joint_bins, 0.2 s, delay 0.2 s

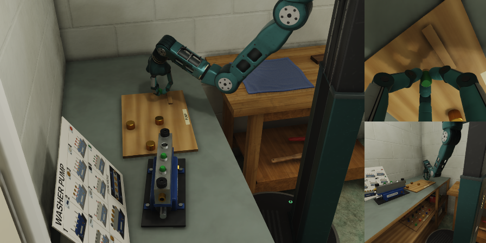R joints 20 28 89 -21 -82 -151, 540 -206 60, 1 0 -100, -61 80 0, 11, tips 0 -14 152, 14 8 152, -11 6 152. Torso joints 652. Base. Camera 333 1253 934, 6 -82 -57, -100 -7 -2

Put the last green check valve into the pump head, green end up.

109 122 151 127 111 123 0 128 128 128 128 128 128 128 128 128 128 128 128 128
